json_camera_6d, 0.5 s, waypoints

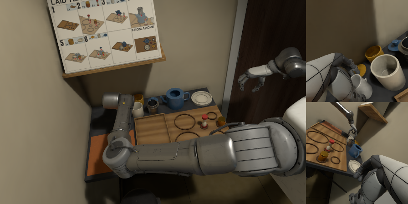R 491 -66 1094, -6 71 71, -96 -24 16, 40, tips 14 23 134, 25 79 135, 6 79 135, -11 79 131. L -173 42 1192, 9 65 76, 15 74 -65, 53, tips 13 -17 134, 26 -85 135, 7 -86 135, -11 -43 71. Base. Camera 1744, -11 -74 -67
{"right": {"position": [0.491, -0.066, 1.094], "rotation": [-0.279, 0.667, -0.691, -0.959, -0.237, 0.158], "gripper": 0.040, "thumb": [0.014, 0.023, 0.134], "index": [0.025, 0.079, 0.135], "middle": [0.006, 0.079, 0.135], "ring": [-0.011, 0.079, 0.131]}, "left": {"position": [-0.173, 0.042, 1.192], "rotation": [0.984, -0.175, 0.032, 0.154, 0.742, -0.653], "gripper": 0.053, "thumb": [0.013, -0.017, 0.134], "index": [0.026, -0.085, 0.135], "middle": [0.007, -0.086, 0.135], "ring": [-0.011, -0.043, 0.071]}, "base": [0.000, 0.000, 0.000]}

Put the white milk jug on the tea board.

{"right": {"position": [0.491, -0.066, 1.095], "rotation": [-0.279, 0.666, -0.692, -0.958, -0.238, 0.157], "gripper": 0.040, "thumb": [0.014, 0.022, 0.134], "index": [0.025, 0.079, 0.135], "middle": [0.006, 0.078, 0.135], "ring": [-0.011, 0.080, 0.131]}, "left": {"position": [-0.173, 0.042, 1.193], "rotation": [0.984, -0.175, 0.033, 0.154, 0.742, -0.652], "gripper": 0.044, "thumb": [0.013, -0.020, 0.134], "index": [0.026, -0.083, 0.135], "middle": [0.007, -0.083, 0.135], "ring": [-0.011, -0.044, 0.071]}, "base": [0.000, 0.000, 0.000]}
